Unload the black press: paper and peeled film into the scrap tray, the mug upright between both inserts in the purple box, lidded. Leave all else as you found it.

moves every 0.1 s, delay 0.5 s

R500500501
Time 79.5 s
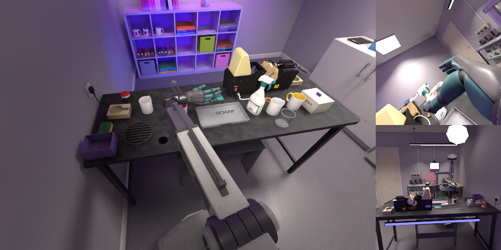C548 R528621420580498560557467424093t515490622i521603619m504605623r487605619l472601598e483632387

hold
Ri501500500r500493502l500498501
Ri502500500m501500500r500464501l501481507
Ri502500500m502500500r501442485l504457503
Rm502500500r503439464l509440482
Rr504461462l509451467
Rr503484472
Rr501497489l503492483
Rr500499495
R503498504501496498500t500504500i500497501m500496500r500499497
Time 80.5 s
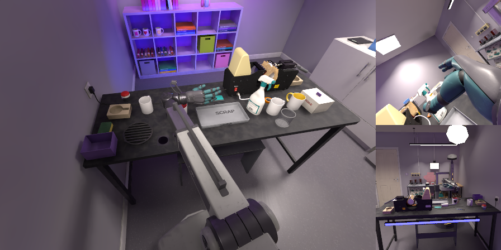C548 R528621420580498560557468424093t515490622i523603619m505605623r487558615l474571605e483632387

R506494510503489495500t500507500i500494502m500493500
R506491513504484494500t500510500i500491503m500490500
R504491513504483494500t500511500i500492502m500489500
R501492513504481493500t500511500i500491502m500489500
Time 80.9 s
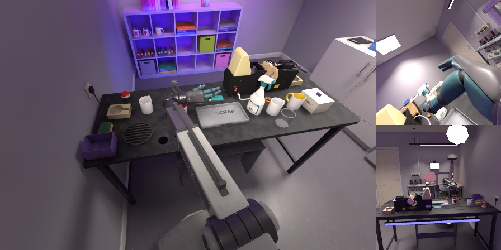C548 R528621420580498560557468424093t515490622i523603619m506605623r491532581l481532572e483632387

R499492514504478492500t500511500i500491501m500489500
R498490515504476492500t500510500i500490501m500489500
R498488516504476492500t500507500i500489500m500489500
R498488516502475493500t500506500i500489500m500489500
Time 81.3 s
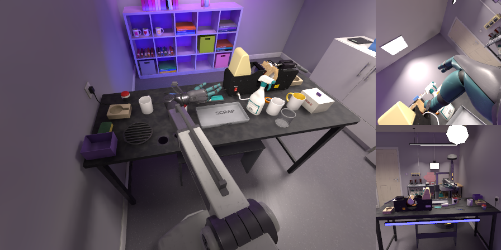C548 R530618424568491573566467433083t515499622i523596621m506597623r491531579l482532571e488633382

R496491516501475493500t500505500i500489500m500489500
R494492514500475493500t500506500i500489500m500490500
R492492514499475494500t500507500i500495500m500495500
R492492513497476494500t500507500i500495500m500496500
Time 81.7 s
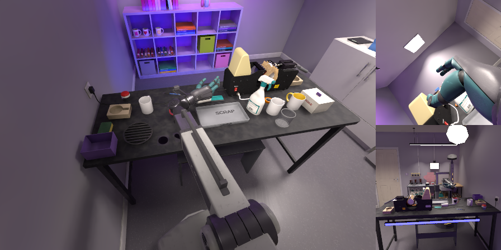C548 R528614431541480589580462455057t515511622i523585623m506583623r491531579l482532571e497635375

R492493512496477494500t500507500
R491495511495478494500t500504500
R491497510493479495500
R492499509491481495500t500507498i500496499m500496499r500500498l501500499
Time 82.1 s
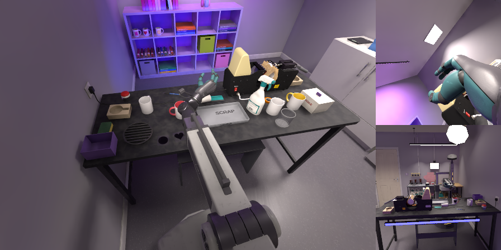C548 R525609438505476597587454484037t515518622i523571623m506570623r491531579l482532571e507634370

R492499508490483495500t500503500i500499500m501500500r500500499l500501500
R493500508488485495500m500501500
R495502507487488496500i500502500
R496503506486491496500m500501500
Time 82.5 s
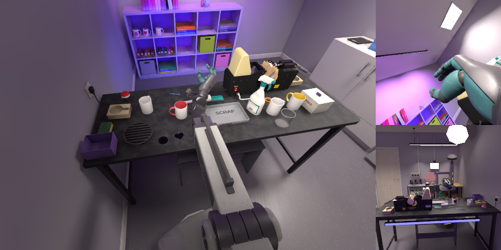C548 R520607443471483594583447516027t515525622i523567623m506567623r491531579l482532571e517630368

R496503505487493496500
R498503504487496496500
R502503503487500497500
R503503502487503497500
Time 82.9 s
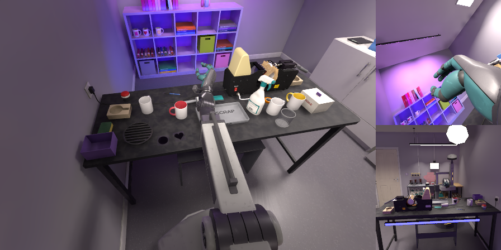C548 R515607446449500586573446543023t515528622i523566623m506567623r491532578l481532570e525623367

R501503502487504497500
R501503501488506497500
R505501500490508498500
R507501498491510498500
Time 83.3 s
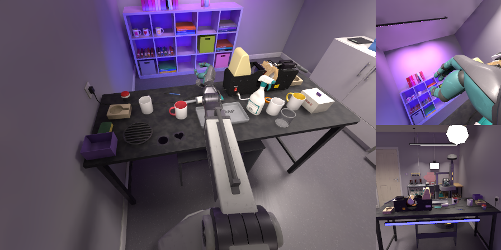C548 R514609448443519580566453558024t515528622i523567623m506567623r491532578l481533570e527616367

R507502498491513498500
R508501497493515498500
R508498495495517498500
R509496494497519498500
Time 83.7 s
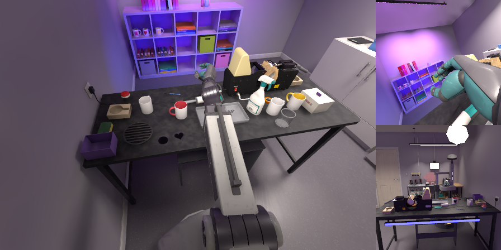C548 R515611448450535579569461561024t515528622i523567623m506567623r491532578l481533570e524609366

R510496493499520498500
R510495492501522498500
R509494491503523498500
R507493490505523498500
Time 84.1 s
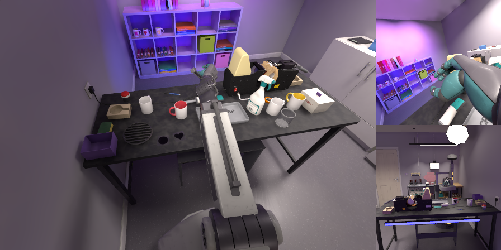C548 R519612446467545583579465551024t515528622i523567623m506567623r491532578l481533570e518605365

R507492489506523498500
R506492488507523497500
R505493487508523497500
R502493486510523497500
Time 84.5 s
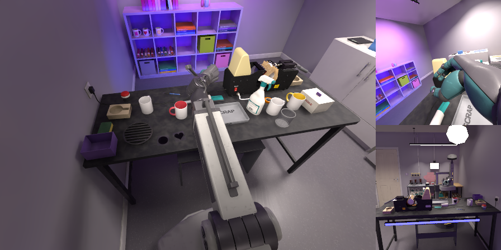C548 R525609442494546589590463525024t515528622i523567623m506567623r491532578l481533570e508603366

R500491484511523497500
R500491484512522496500
R500493486512522496500
R499495488511520496500
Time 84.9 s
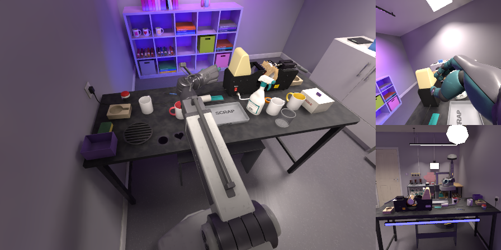C548 R529605437526536589591459490024t515528622i523567623m506567623r491532578l481533570e498605370

R498497489510518496500
R496497488510516496500
R493497488510515496500
R494499492507511497500
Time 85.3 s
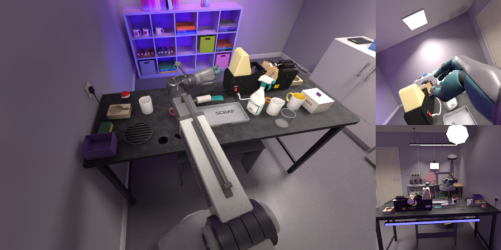C548 R530600428555519581580460455024t515528622i523567623m506567623r491532578l481533570e489608377

R498501498503505499500
hold
hold
hold
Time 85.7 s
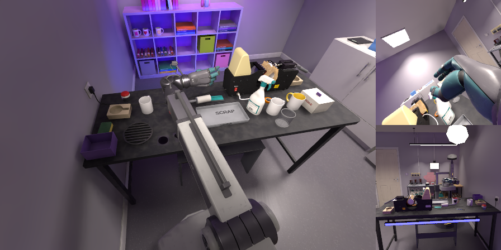C548 R530597422575503566563465430024t515528622i523567623m506567623r491532578l481533570e484610385

hold
hold
hold
R501501502
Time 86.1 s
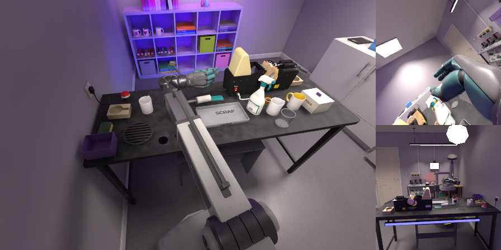C548 R529596420579498561557468424024t515528622i523567623m506567623r491532578l481533570e483611386

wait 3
B500497500
B500489500
B501478500
B502467500
B502458500
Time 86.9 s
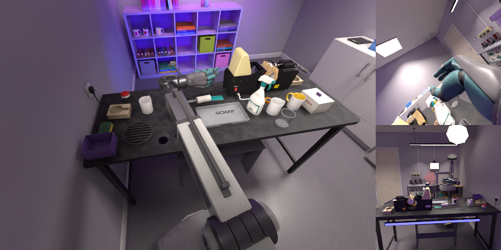C548 R529597420579498561557468425024t515528622i523567623m506567623r491532578l481533570e483611387

B502449500
B503442500
B503437500
B503434500
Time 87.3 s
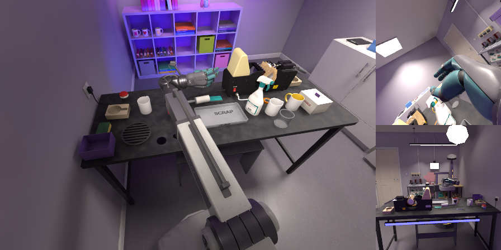C548 R537596422580498561557468424024t515528622i523567623m506567623r491532578l481533570e494611390

B503432500
B503432500
B503434500
R500500501 B502439500
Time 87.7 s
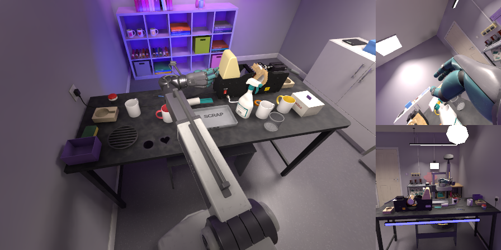C548 R543592425579499561557468425024t515528622i523567623m506567623r491532578l481533570e501606392

B502446500
B502454500
B502462500
B501473500
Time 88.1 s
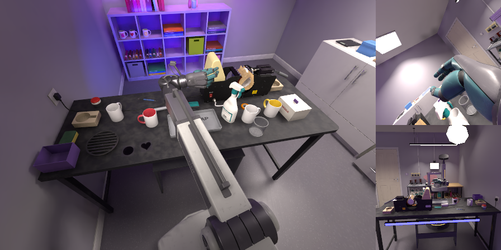C549 R537596421579498561557468425024t515528622i523567623m506567623r491532578l481533570e495611388

B501484500
hold
hold
hold
